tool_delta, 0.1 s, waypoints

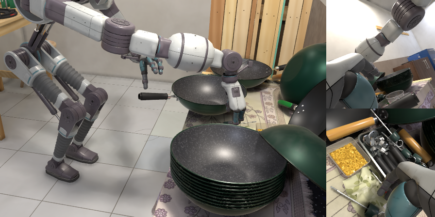R 305 712 1325, -5 89 46, 23 45 -86, 46, tips 21 25 153, 30 91 155, 6 91 154. L -45 628 1515, 17 62 -77, -39 76 53, 119, tips 22 14 152, 30 -130 153, 6 -131 154. Base. Camera 1347, 1 46 89, 100 -2 0

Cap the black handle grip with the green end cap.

R501504516501499500494t500505500i500497500m500499500 L500501501499500499500t500500500i500500500m500500500 B501499500
